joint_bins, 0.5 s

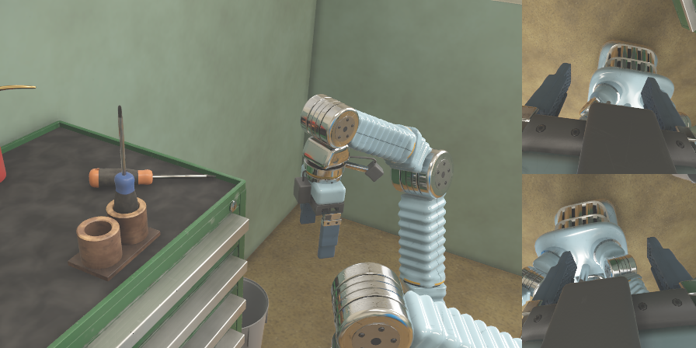R joints 11 -4 41 76 -17 116 23, 321 -203 887, 0 0 -100, 0 -100 0, 94. L joints -32 14 -10 57 -18 117 15, 425 203 881, 0 0 -100, 0 -100 0, 94. Torso joints 168. Camera 631 549 1476, -22 -83 -50, -97 23 4

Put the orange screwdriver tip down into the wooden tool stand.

126 128 126 128 128 128 128 255 126 128 126 129 128 128 128 255 168
